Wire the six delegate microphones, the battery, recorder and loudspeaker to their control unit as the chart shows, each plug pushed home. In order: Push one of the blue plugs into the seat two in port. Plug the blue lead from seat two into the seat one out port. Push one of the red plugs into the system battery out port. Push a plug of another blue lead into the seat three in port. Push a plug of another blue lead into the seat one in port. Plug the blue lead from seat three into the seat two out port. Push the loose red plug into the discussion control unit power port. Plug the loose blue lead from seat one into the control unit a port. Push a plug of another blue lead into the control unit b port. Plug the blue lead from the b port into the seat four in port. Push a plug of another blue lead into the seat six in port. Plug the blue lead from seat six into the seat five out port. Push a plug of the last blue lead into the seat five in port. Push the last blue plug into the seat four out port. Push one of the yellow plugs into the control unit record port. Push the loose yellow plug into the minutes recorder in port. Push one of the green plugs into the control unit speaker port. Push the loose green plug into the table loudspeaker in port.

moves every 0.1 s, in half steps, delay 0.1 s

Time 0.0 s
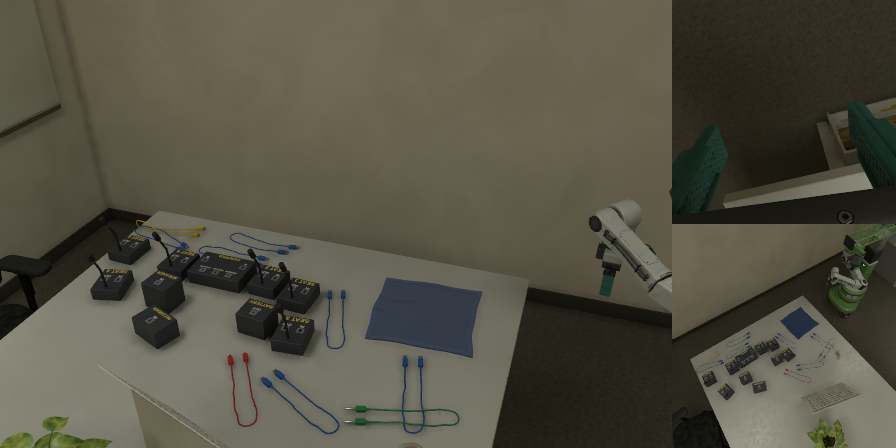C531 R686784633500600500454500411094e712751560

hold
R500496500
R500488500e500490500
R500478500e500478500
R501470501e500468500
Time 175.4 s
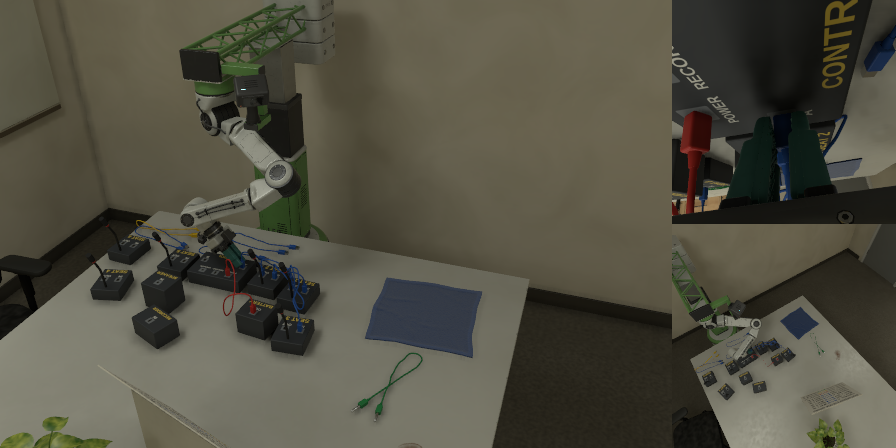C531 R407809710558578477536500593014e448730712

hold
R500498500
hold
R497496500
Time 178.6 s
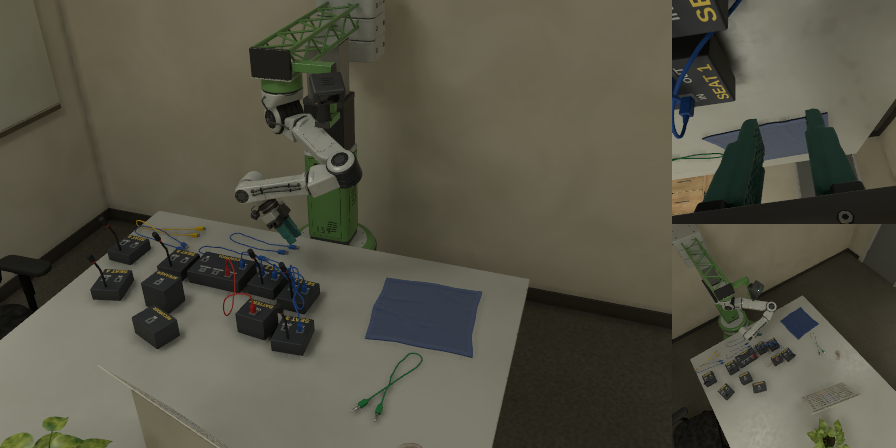C531 R456788713558579479535500594034e497719703

hold
hold
hold
hold
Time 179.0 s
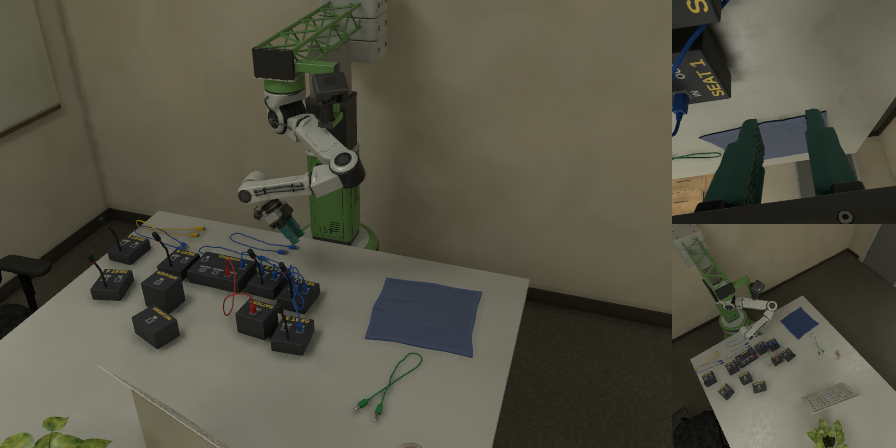C531 R457788713558579479534500594034e499719703

hold
R490492501509512497500e481476483
R480484502519526493500e468474475
R472480502526538489500e461488476
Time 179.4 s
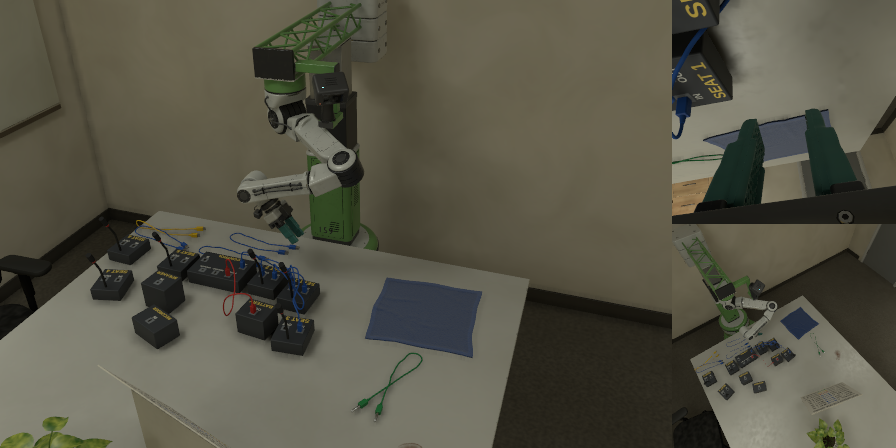C531 R456787713558579479540496592034e498717702

R469484505531544487500
R464488506533548485500e444480468
R464490506534548484500e430466464
R466494508534548484500e416442461
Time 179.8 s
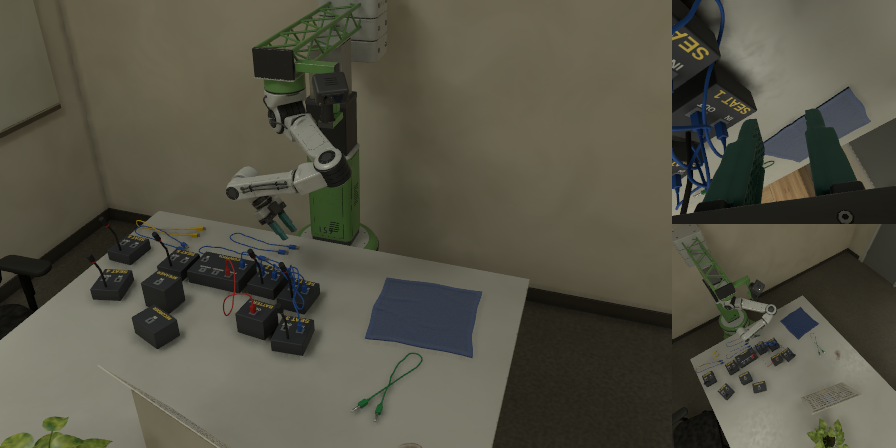C531 R449784714558578477565472570034e488714696

R467496509534548484500e399426464
R467498509533548482500e399436472
R467498509533546482500e420466482
R469502511534546484500
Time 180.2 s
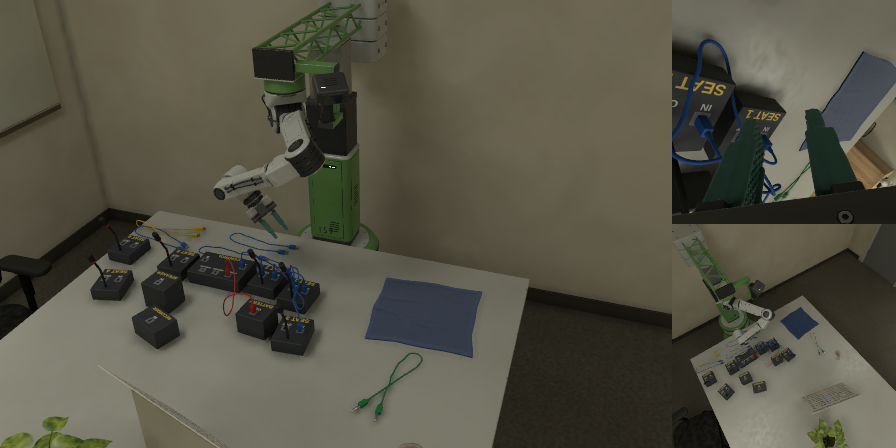C531 R442784716560576475579449534034e468701688

R469504513534548484500
R469506513533548482500
R470506512532548481500
R471508513533546480500
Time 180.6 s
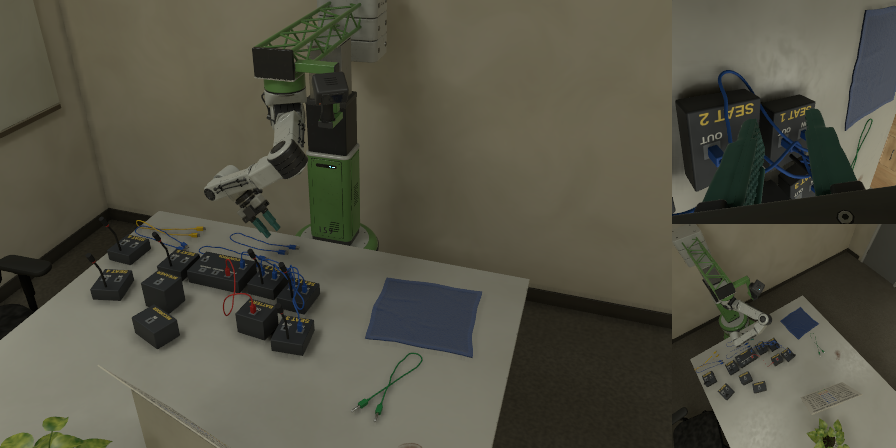C531 R436784719561575473577437497034e455701687

R470510515533546480500
R470514515533548480500e439510500
R473516515532548478500
R473516515532546478500
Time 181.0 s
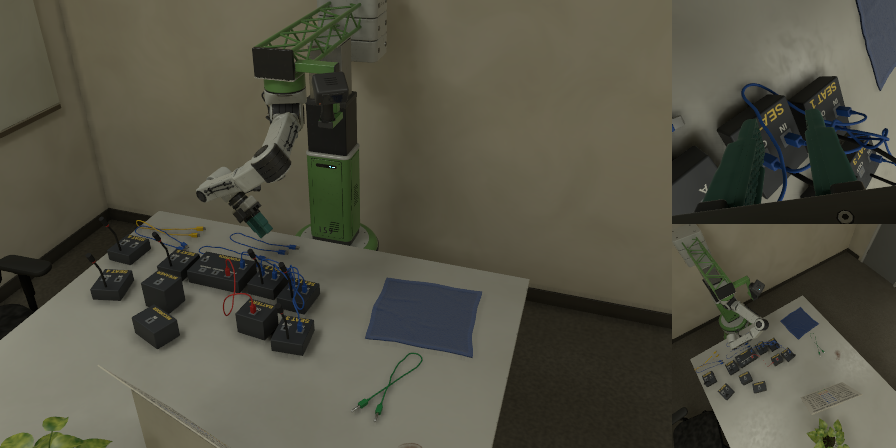C531 R429787722562572469555432452034e443704687

R473518518532546478500
R474520519532546478500
R474524516530546477500
R474526516532546475500e437522518
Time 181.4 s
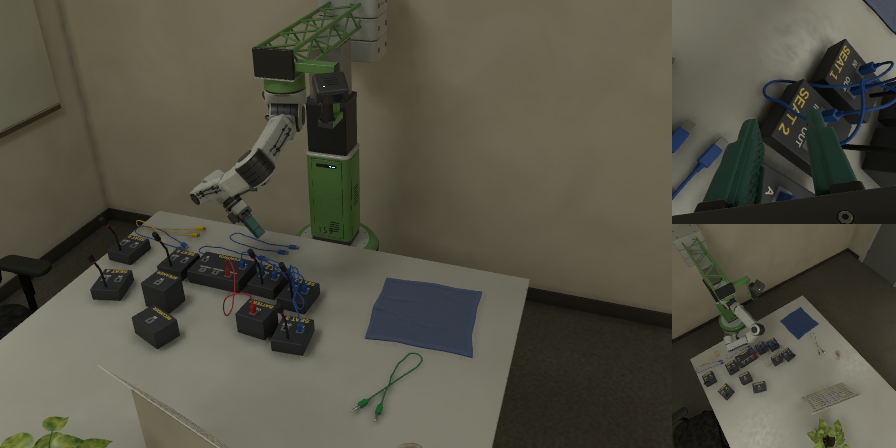C531 R423791725563569464523440423034e430708688

R476528518532546475500
R476528518530546474500
R474532519530546474500
R475536521530546474500
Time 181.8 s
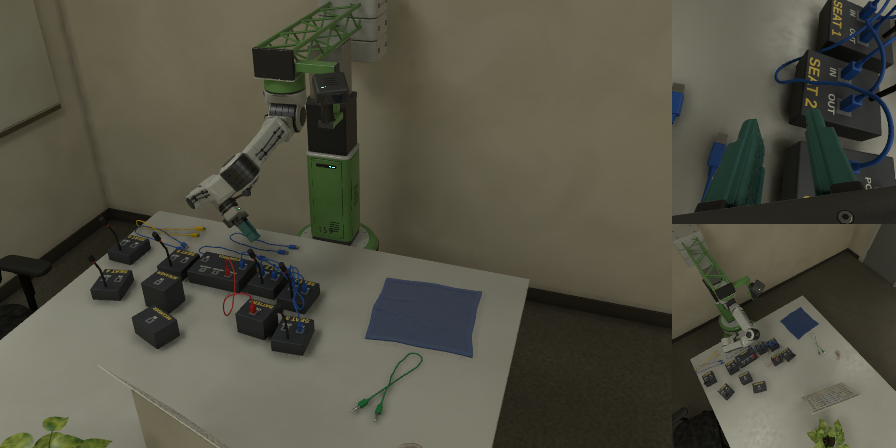C531 R419797728563567459488456411034e418714692

R477538519529544472500
R477542519529544472500
R477546519528544474500e445530535
R483542517523536478500
